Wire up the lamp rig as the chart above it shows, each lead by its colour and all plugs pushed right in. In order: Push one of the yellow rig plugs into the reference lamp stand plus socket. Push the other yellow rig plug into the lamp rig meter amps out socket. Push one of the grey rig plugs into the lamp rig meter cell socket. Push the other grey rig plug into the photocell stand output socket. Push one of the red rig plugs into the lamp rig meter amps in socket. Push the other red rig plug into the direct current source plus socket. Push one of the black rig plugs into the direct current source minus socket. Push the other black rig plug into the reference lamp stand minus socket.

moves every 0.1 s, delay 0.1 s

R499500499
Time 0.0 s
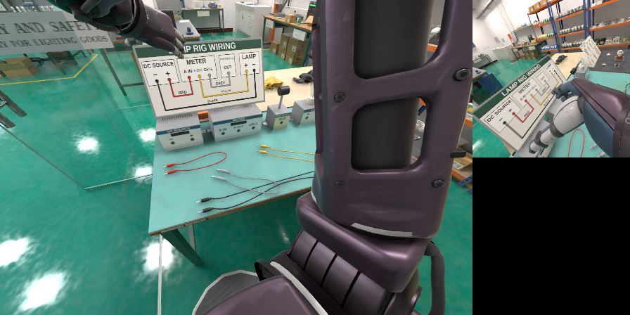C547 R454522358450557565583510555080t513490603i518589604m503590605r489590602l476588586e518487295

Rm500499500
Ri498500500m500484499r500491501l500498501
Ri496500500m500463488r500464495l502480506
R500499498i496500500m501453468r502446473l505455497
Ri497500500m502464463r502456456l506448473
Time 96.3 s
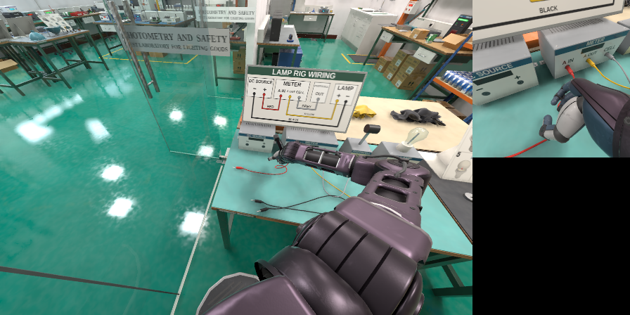C547 R541639376444578529574530560011t514522590i514557592m505536562r492534556l482532550e590576301

R476504499505481495500
R476504499505481495500
R476505499506481496500
R475507500507481497500
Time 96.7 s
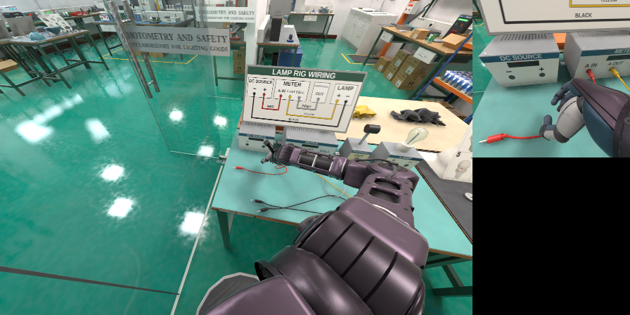C547 R532641376444580520558521579011t514522590i514557592m505536562r492534556l482532550e587580302

R476508500507481497500
R476510501507481497500
R476511502507481497500
R477513502507481497500
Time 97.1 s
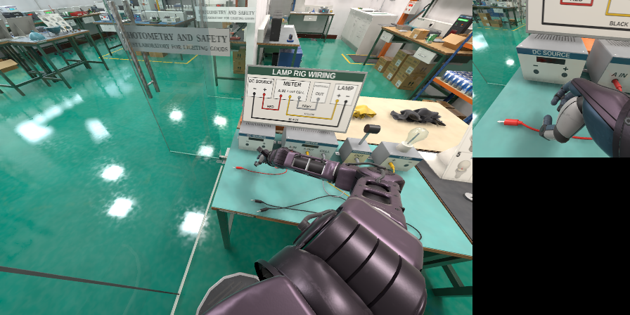C547 R523644376443581512536511593011t514522590i514557592m505536562r492534556l482532550e584585303

R479512503506483498500
R483511502505486499500
R488508502504491500500
R494504500502495500500
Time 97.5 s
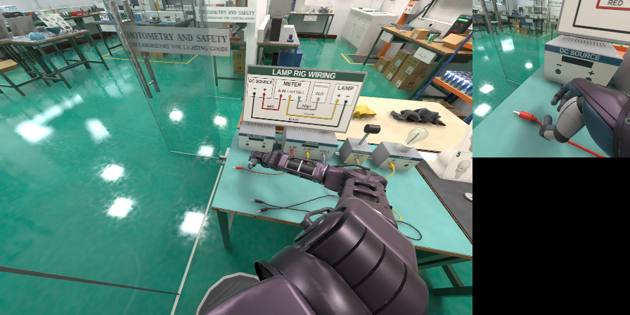C547 R514649377444582506513502599011t514522590i514557592m505536562r492534556l482532550e579589305

hold
hold
hold
R490507501
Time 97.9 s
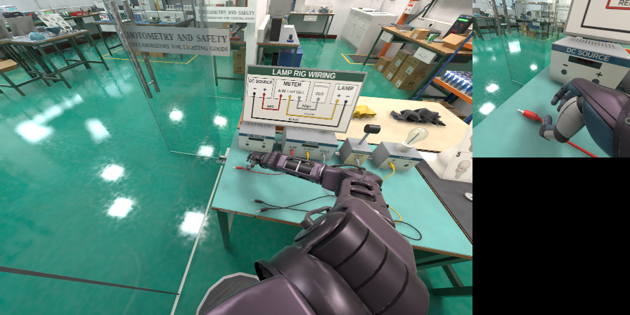C547 R513650377443582505509500600011t514522590i514557592m505536562r492534556l482532550e578590306

R481514502500501501500
R478521502
R482522501
R489518501
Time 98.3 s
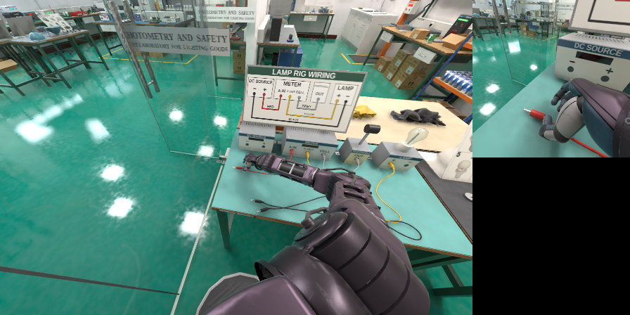C547 R508655378442582505509501600011t514522590i514557592m505536562r492534556l482532550e573596306

R495512500
R498506499
R499502499
hold
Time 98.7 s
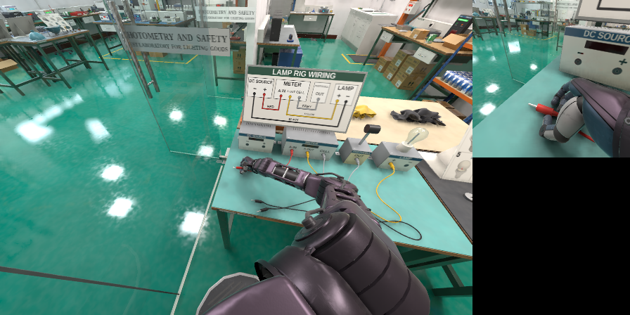C547 R505661378442582505509500600011t514522590i514557592m505536562r492534556l482532550e569600306

hold
R500500499t501505500i501495500
hold
Ri500495500
Rt500502500i500495500
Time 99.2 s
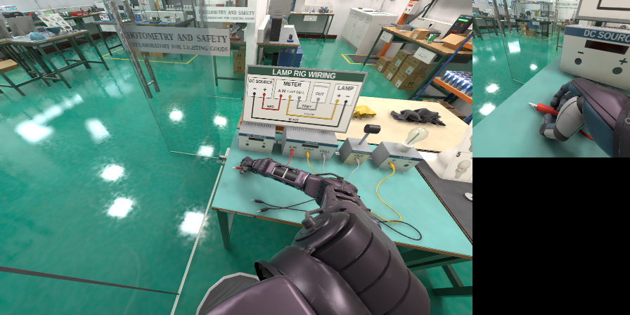C547 R505661379443582505509500600007t515525591i515553592m505536562r492534556l482532550e569600306

Rt499496500i500495500
Ri501495500
R499500499t500503498i501496498
R499499499t501514494i502490493m500500498r500500498l500501499
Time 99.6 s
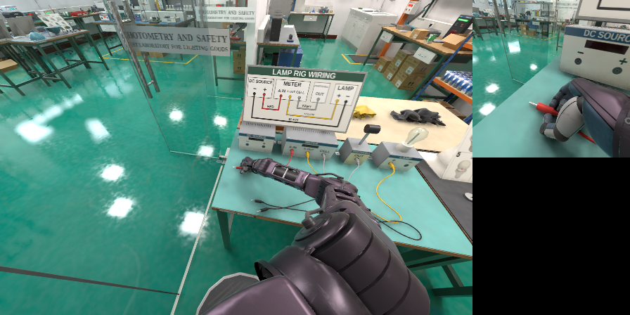C547 R505661379443582505509500600006t514524591i515548592m506536562r492534556l482532550e569600306

R499496499t502517492i503488491m500500497l501500498
R499491499r500500497
R499480499t502515493i503486492m500500497l501500498e509488504
R499469499t501511496i502490495r500500498l501500498e513482505
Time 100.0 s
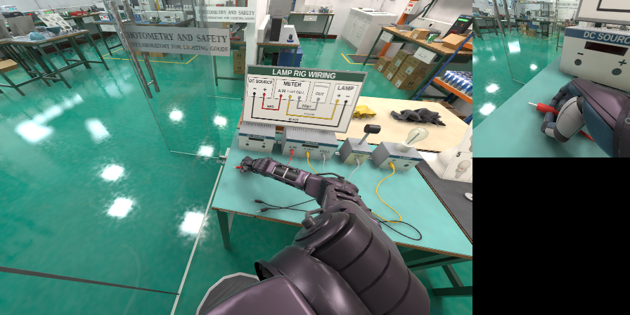C547 R505660378443582505509500600002t514527589i516547591m506536560r492534554l483533548e569599306

R499462500t501509496i502491495m500500497r500500498l500500498e515478506
R499464499t502512495i503489493r500500498l500500498e513479505
R499476499t502514493i502486491m500500497r500500498l500500498
Rt503516491i503485489r500500498
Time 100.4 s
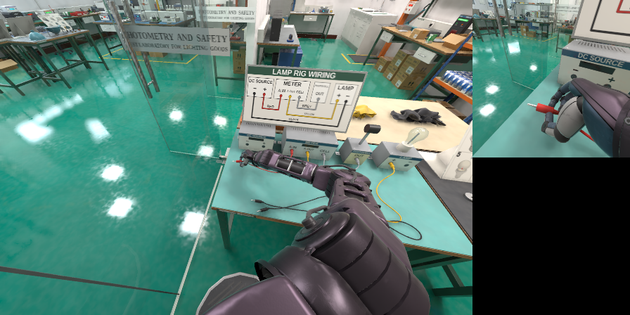C547 R505647378443582505510500600002t514527590i516547591m506536556r492533551l483533546e574592308

Rt502512494i502489493m500500498r500500498l500501498
Rt502509496i502491495m500501498r500501498
hold
R500499499l500501499
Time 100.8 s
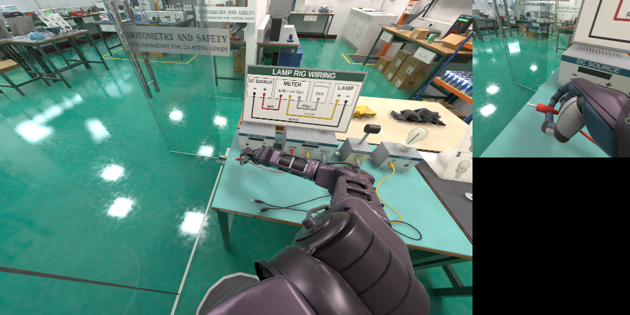C547 R505644378442582505509500600002t514527590i518547591m506537554r492534549l482533544e575591308

hold
Rt504510495r499501499
B501500499
Ri496491494l500501500 B504502491
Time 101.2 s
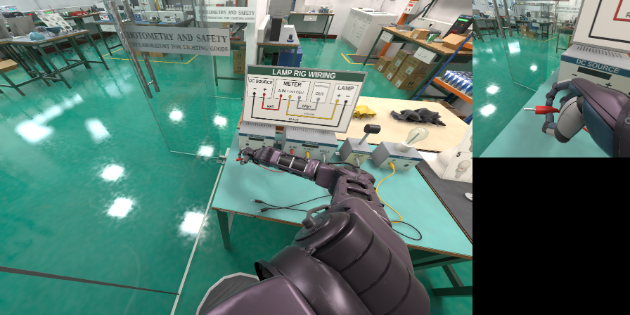C547 R505644378442582505509500600001t513527590i522546591m506537553r492534548l482534543e575591308

B510505477
B517508461
Rt504510495i502492495r500501499 B523511448
B528513437
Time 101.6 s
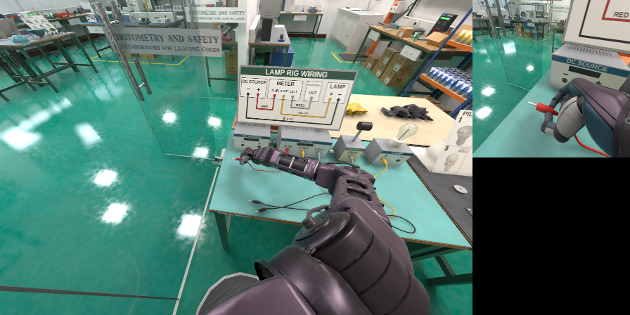C547 R504644378442582505509500600002t515527590i515547591m506537553r491535547l482535543e575591308

B531513431
B532514428
Rt501510495i500490494 B531514430
B529513435
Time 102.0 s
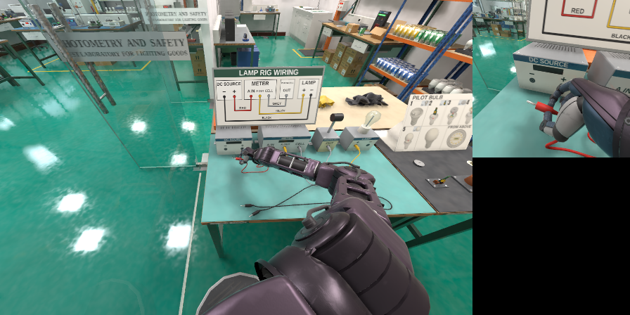C547 R505644378442582505509500600002t517527590i518547592m506537553r491536547l482535543e575590308

B525511444
Ri502491495 B520509456
B513506470
B506503485
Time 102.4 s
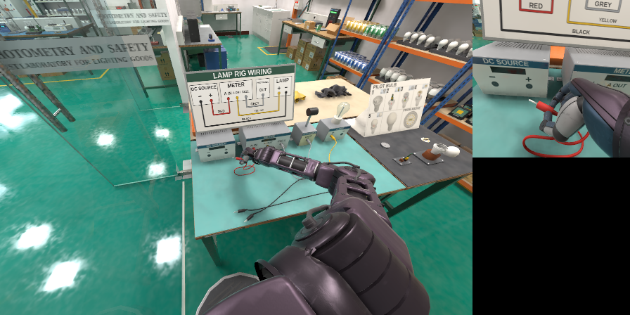C547 R505644378442582505509500600002t517527590i516547591m506537553r491536547l482535543e576590308

hold
hold
hold
hold
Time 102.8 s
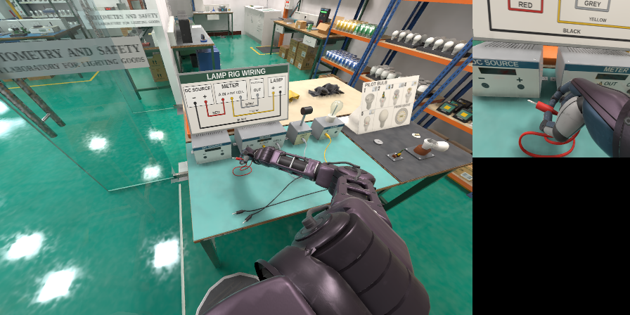C547 R505644378442582505509500600002t517527590i517547592m506537553r491536547l482535543e575590308

R498496495497504500500
R498493489494507500500
R498490485491511500500
R496489484490514500500t500509496i501490494
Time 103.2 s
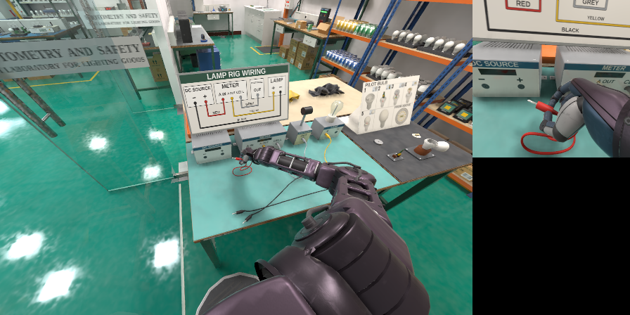C547 R505643376443582505514504599002t517527590i517547592m506537553r491536547l482535543e576590307

R495491485488515500500
R494493487488515501500t501512495i502488493
R493495490488515502500t501514493i503487491
R492496492488515503500t500509496i502491494m500501499
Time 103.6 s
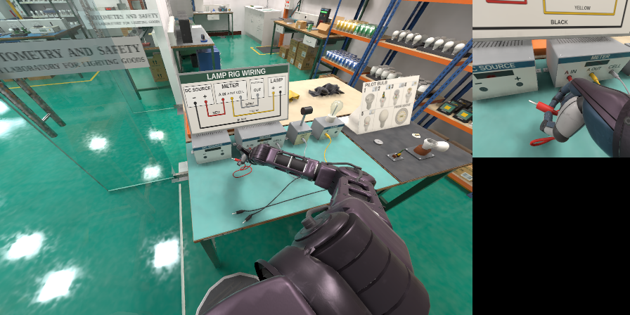C547 R503640371443582504533519593002t516527590i515547591m506537553r491536547l482535543e575591308

R492497494488515503500
R492499495488514504500
R492500497488515505500
R491502498489515505500e489503506
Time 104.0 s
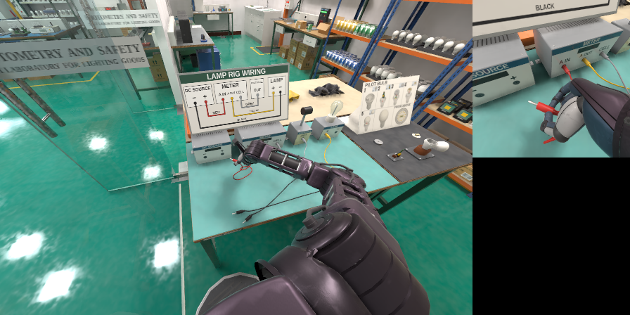C547 R500638369440580502549535580003t515527590i516547591m506538552r491536547l482535543e571594309

R492502500489515506500e490498509
R491503500490514506500e492496509
R491503501490515507500e492496508
R491504502490515508500e492497507
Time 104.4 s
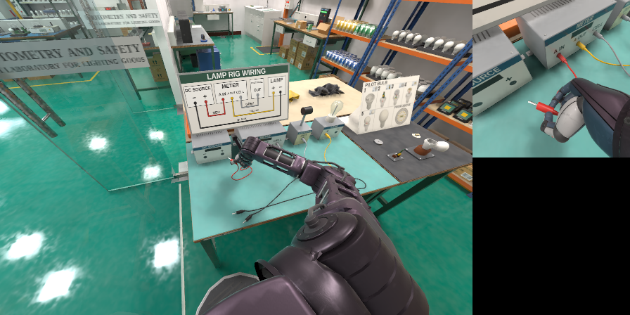C547 R497639368434575504560550562003t515527590i516547591m506538552r491536547l482535543e567595312

R491506503491515509500e492498506
R490508505492514509500e491503504
R489509507492515510500
R488511509492515510500
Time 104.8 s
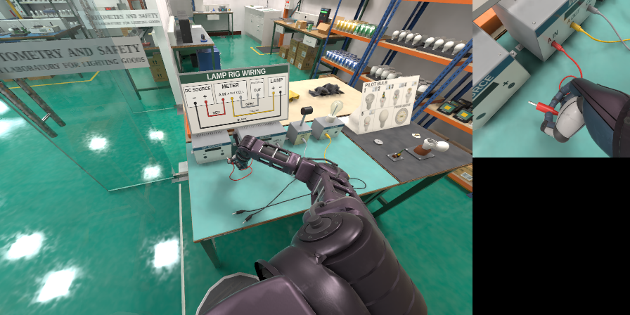C547 R493642370427567509564564542003t515527590i516547591m506538552r491536547l482535543e563595314

R487513513493515510500t501512495i502488493m500500501
R487515515494514510500t501514493i503487491
R489514514496512509500t502516491i503485489
R492512511498509507500t502518490i503483488
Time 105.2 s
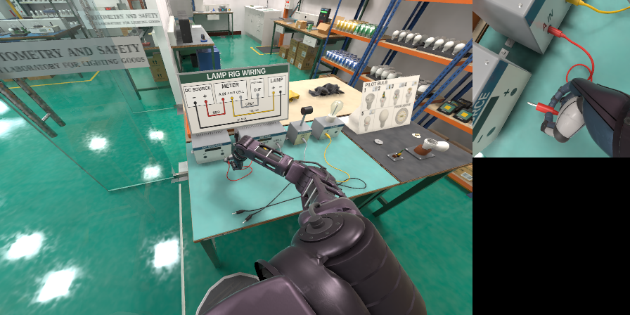C547 R488646376421558518561576522003t515527590i516547591m506538553r491536547l482535543e556599314

R495506506499505504500t503520488i504481486
R498502502t502516491i503485489m500500499
Rt502511494i502489493r500501499l500500499
Rt502509496i502491495
